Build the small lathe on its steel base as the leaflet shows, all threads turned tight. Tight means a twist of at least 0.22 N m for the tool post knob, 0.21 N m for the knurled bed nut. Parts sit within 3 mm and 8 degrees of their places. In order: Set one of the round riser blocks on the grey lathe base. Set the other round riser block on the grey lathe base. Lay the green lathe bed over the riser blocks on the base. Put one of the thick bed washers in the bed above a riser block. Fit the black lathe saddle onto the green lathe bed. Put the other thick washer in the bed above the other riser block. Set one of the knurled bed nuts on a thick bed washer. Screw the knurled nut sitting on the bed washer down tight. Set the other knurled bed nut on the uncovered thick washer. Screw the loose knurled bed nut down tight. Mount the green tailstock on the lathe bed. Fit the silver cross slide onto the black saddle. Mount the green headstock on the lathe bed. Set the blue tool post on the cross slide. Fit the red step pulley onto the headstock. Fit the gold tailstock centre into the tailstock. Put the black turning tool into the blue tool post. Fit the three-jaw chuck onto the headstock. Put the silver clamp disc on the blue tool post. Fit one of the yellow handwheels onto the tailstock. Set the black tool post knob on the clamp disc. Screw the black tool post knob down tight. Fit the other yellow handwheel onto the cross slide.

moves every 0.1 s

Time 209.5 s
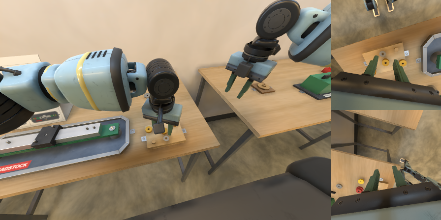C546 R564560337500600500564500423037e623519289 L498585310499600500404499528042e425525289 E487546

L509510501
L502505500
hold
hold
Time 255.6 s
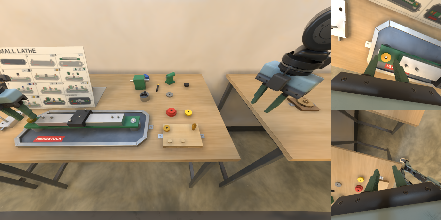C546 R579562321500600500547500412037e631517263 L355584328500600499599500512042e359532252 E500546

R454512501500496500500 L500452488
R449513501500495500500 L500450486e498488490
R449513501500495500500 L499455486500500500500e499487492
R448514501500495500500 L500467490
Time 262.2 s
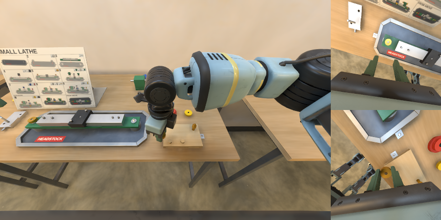C546 R496587308500600500531500595029e574525302 L355562322500600500599500512042e358526248 E500546

R497498490500466500500
R496497491500467500500
R497497491500467500500e497498500
R497497491500467500500
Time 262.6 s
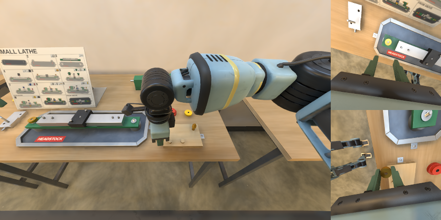C546 R495586304500600500482500598029e572526302 L355562322500600500599500512042e358526248 E500546

R497497491500466500500
R497498491501466500500
R497497491501466500500
R496497490500467500500
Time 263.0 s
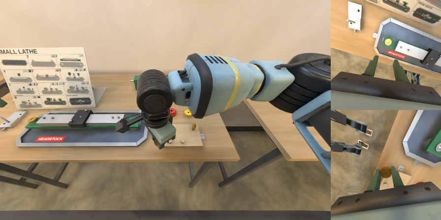C546 R493585300500600500437500577029e571527303 L355562322500600500599500512042e358526248 E500546

R496497490500467500500e494498500
R497497491500467500500 Le500503500
R497497491500466500500
R497498490500466500500
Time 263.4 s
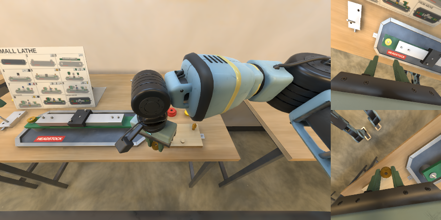C546 R492583296500600500410500543029e569526303 L355561322500600499599500512042e358526248 E500546

R497496491501466500500e495498500
R497497491500467500500e495498500
R497497491500467500500e495499500
R497497491500466500500e494500500
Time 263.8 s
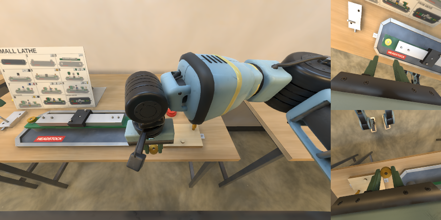C546 R490581292500600500401500489029e567526303 L355561322500600500599500512042e358526248 E500546

R497498491500466500500
R497498490500467500500
R496497490500467500500
R496497491500466500500
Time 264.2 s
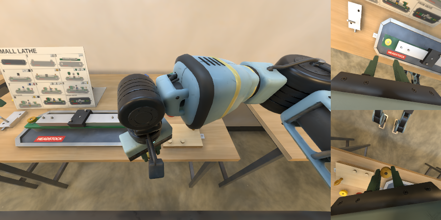C546 R489580288500600500418500443029e565527303 L355561322500600500599500512042e358526248 E500546

R497497491500466500500e494500500
R497497491500466501500e496499500
R497497491500467501500e496500500
R497497491500467500500
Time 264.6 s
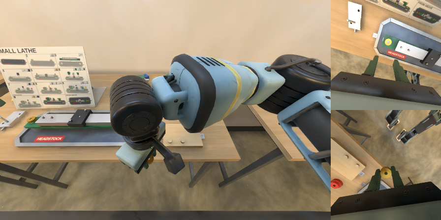C546 R488579284500600500455500411029e563528303 L355561322500600500599500512042e358526248 E500546

R497497491501467500500
R497498491500469500500
R497498493500476500500
R498499496500484500500
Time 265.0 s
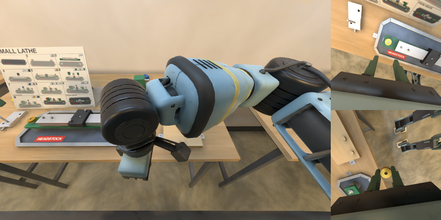C546 R486578280500600500494500400029e560529303 L355561322500600500599500512042e358526248 E500546

R499499498500492500500
hold
R500500500
hold
B501499501
B509498508
